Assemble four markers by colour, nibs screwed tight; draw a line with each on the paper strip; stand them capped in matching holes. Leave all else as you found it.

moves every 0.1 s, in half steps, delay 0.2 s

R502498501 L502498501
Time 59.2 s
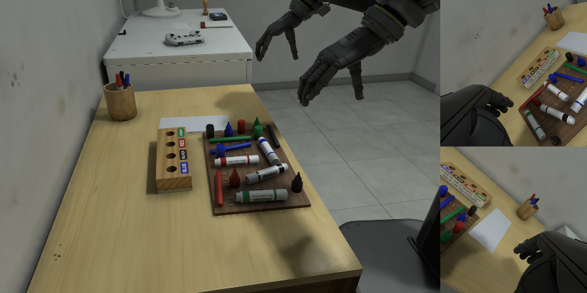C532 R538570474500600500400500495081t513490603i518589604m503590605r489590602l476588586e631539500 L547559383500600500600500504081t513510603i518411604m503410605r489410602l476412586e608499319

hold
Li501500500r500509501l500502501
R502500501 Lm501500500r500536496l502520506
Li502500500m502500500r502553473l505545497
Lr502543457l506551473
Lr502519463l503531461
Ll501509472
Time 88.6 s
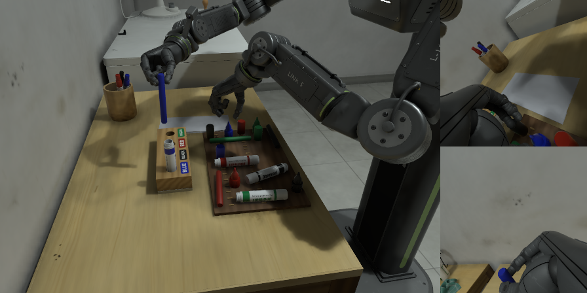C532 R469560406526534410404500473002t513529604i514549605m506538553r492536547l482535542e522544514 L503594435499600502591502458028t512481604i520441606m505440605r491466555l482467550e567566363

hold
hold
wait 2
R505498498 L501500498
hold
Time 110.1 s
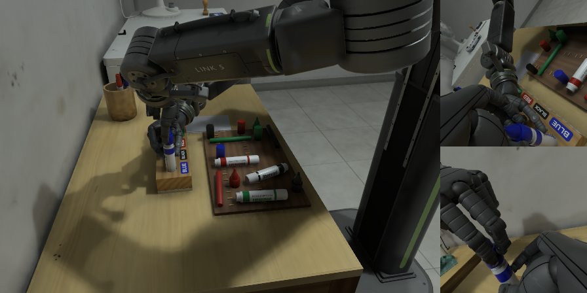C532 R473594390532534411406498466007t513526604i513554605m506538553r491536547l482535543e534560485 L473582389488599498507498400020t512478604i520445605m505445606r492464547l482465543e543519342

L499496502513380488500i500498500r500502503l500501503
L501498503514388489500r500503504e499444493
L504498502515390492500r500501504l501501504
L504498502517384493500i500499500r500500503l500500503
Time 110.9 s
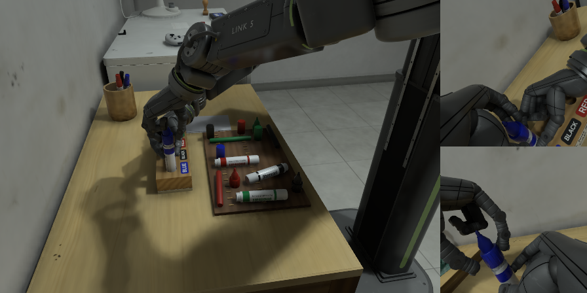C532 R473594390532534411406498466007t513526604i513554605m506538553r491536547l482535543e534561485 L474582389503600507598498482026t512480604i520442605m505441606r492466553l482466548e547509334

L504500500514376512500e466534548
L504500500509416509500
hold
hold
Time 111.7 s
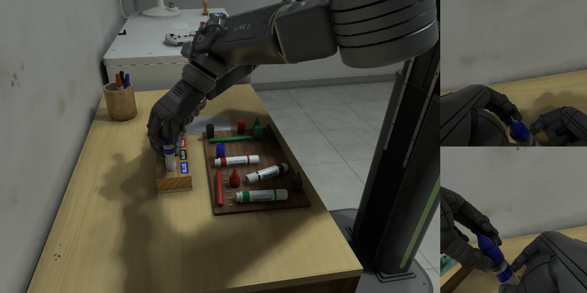C532 R473594390532534411406498466007t513526604i513554605m506538553r491536547l482535543e534560485 L473582389484597516571500570026t512480604i520441605m505441606r492466555l482467550e543518341

L501498503498514499500m500505500
L502498501497526496500t500496500i500504500m500504500
L500498500492560494500t500496500i500504500m500505500
L499498502488594494500t500501500i500504500m501500500e521468468
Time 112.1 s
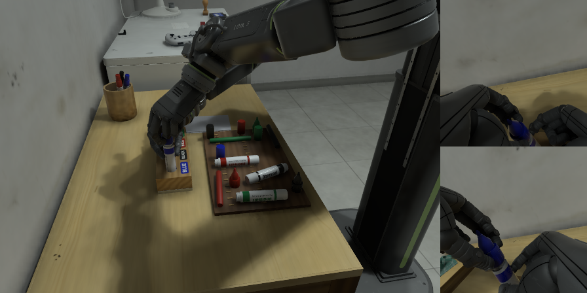C532 R473594391532534411406498466007t513526604i513554605m506538553r491536547l482535543e534560485 L473582389485598516575500567019t513477604i520445605m505446605r492466555l482467550e542516341

L499498502483620494500t500499500i499500500m500501500
L499498502481630497500t500493498i499501499m500502498r500500499l500500499
L501498503482626500500t501488497i499503499m500505498r500500497l500500498e503448490
L501498503485618503500t501487496i499506498m500507497
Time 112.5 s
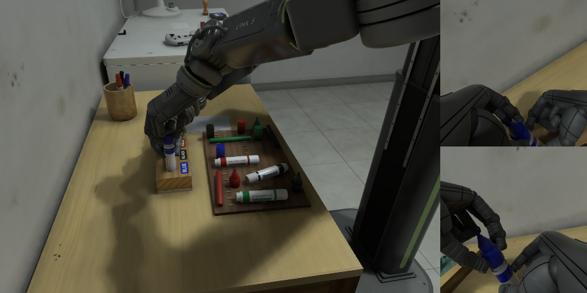C532 R473594390532534411406498466007t513526604i513553605m506538553r491536547l482535543e534560485 L473582389498599512598500519018t513476605i520446605m505447605r492466555l482467550e545511337

L501496503486608506500l501500498
L499496502486600509500r500500498l501500498
L498496504490596511500t500489497r500500498
L501496503491604513500r500500498l500500498
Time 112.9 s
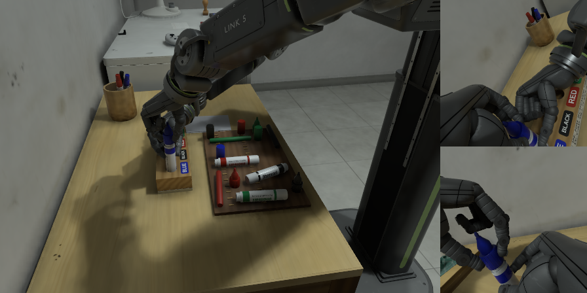C532 R473594390532534411406498466007t513526604i513553605m506538553r491536547l482535543e534560485 L474583389503600504591499459015t513474604i520446605m505446605r492466553l482467548e545503336

L505498503493616514500
L507496504494628517500r500500498l500500498e489572526
L507498504497636519500e471558548
L505498503501638521500e457544566
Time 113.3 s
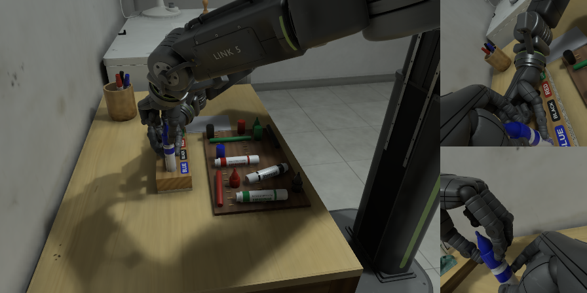C532 R473594390532534411406498466007t513526604i513553605m506538553r491536547l482535543e534560485 L473582389496600496553499415015t513474604i520446605m505447605r492466550l483467546e545510337

L504498502505638521500r499499498l500499499
L504496500507608517500
L504496502506566510500
hold
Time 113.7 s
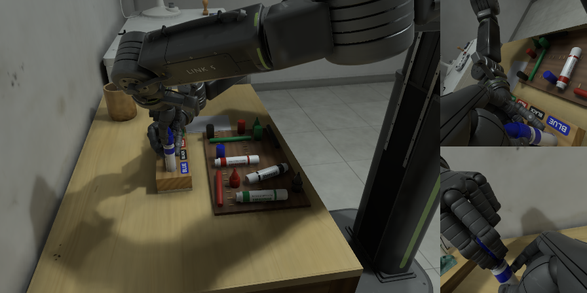C532 R473594390532534411406498466007t513526604i513553605m506538553r491536547l482535543e534560485 L473583389484599504477500403015t513474604i520447605m505447605r492466549l482467544e540518345

hold
L504498502497502501500t499492498i500503500m500505499r500499499l500499499
hold
Lm500505498
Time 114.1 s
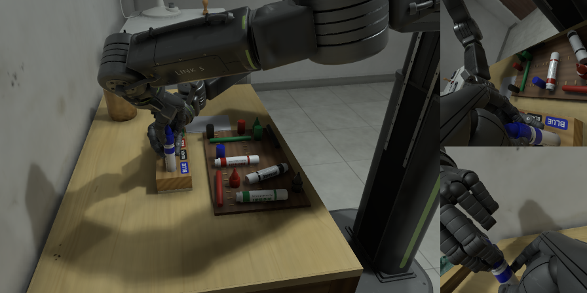C532 R473594390532534411406498466007t513526604i513553605m506538553r491536547l482535543e534560485 L473582389482598512450501413015t513474604i520447605m505447605r491465548l482466544e536520351

L504498502500498500500t499494498i499502499m500504498
L502498501498488499500t500498500i500501500m500501500
L502498501497468496500t500501500i500499500m500499500e511490479
L501498503496432491500t500501500i500498500m500498500
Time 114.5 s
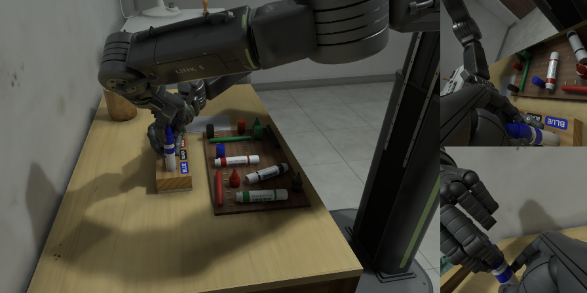C532 R473594390532534411406498466007t513526604i513553605m506538553r491536547l482535543e534560485 L473582389482598511450500413016t513475604i520446605m506447606r491465547l482465543e536520351

L501498503497398485500t500502500i500497500
L501496503498376481500t500502500i500497500m500497500e539470437
L501496503503368481500t500503500i500497500m500497500
L500496504506370483500i500499500m500496500r500501502l500500501
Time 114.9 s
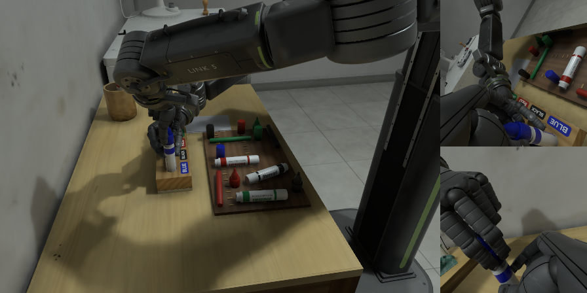C532 R473594390532534411406498466007t513526604i513553605m506538553r491536547l482535543e534561485 L473583389486599501490499401020t513477605i520444605m506445606r491465547l482465543e540518345

L500496504510374485500i500499500m500498499r500501505l500502505e508426480
L501496503513386488500r500501504l500501504
L504496502514400491500l501502503e490432506
L504498502514408491500r500500502l501501502e499478497
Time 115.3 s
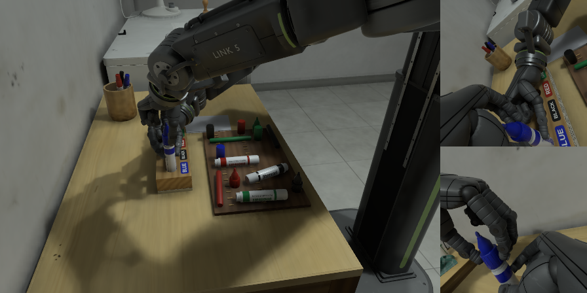C532 R473594390532534411406498466007t513526604i513553605m506538553r491536547l482535543e534560485 L473583389498600497561499421025t513479604i520442605m506441605r492466550l482466546e544509337

L504498502514402494500l501501502
L500498500516388495500r500500502
L499496497518374500500r500500502l500500501e505552498
L499496497520366506500l500500501
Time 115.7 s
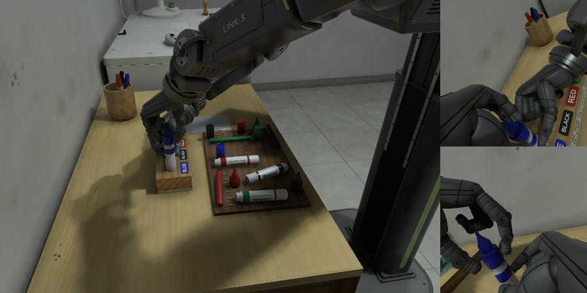C532 R473594390532534411406499466007t513526604i513553605m506538553r491536547l482535543e534561485 L474583389503600503591499458026t513480604i520441605m506441605r492466552l482468548e544502337

L501496498518364509500r500500502e481546528
L504498500517364511500l500500501e468540544
L504496502512394511500
Le478510529
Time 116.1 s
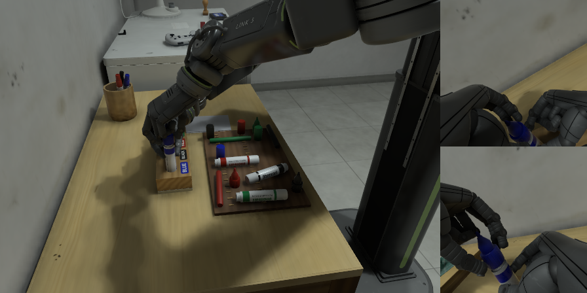C532 R473594390532534411406498466007t513526604i513553605m506538553r491536547l482535543e534560485 L473582389494599515592500540026t513480605i520441605m506441605r492466555l482468549e545511337

L504498502503474504500
hold
Rt501520493
hold
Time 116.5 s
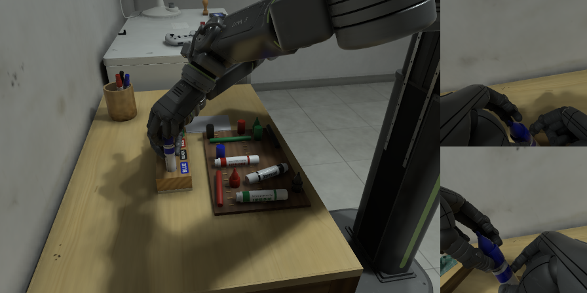C532 R473594390532534411406498466007t513526604i513553605m506538553r491536547l482535543e534560485 L473582389484597516571500570026t513480605i520441605m506441605r492466555l482468550e541513342

L501498503498502499500t500496500i499504500m500504500
L501498503498504499500t500495500i499505500m500505500
L502498501498508499500t500495500i500505500m500505500
L500500500499514497500t500498500i500505500m500505500
L500500500497532496500t500501500i500505500m500505500
